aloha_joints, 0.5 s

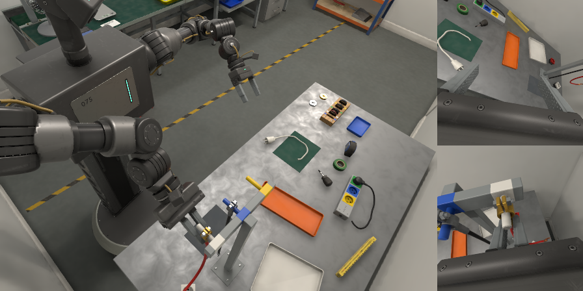R joints 135 9 -125 118 -65 -25 20, 613 -132 448, 82 -7 -57, -9 -100 0, 12. L joints -43 65 68 142 -65 -8 -51, 394 460 339, 78 -22 -59, 1 -93 36, 110. Torso joints 820. Base. Camera 724 -302 1087, -30 51 -80, 80 60 8
[-0.744, 1.130, 1.179, 2.477, -1.140, -0.138, -0.896, 1.00, 2.352, 0.152, -2.185, 2.056, -1.142, -0.429, 0.353, 0.11, 0.820, 0.000, 0.000, 0.000]

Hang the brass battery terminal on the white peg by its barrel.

[-0.744, 1.130, 1.180, 2.477, -1.140, -0.138, -0.895, 1.00, 2.351, 0.155, -2.185, 2.057, -1.141, -0.430, 0.352, 0.51, 0.820, 0.000, 0.000, 0.000]
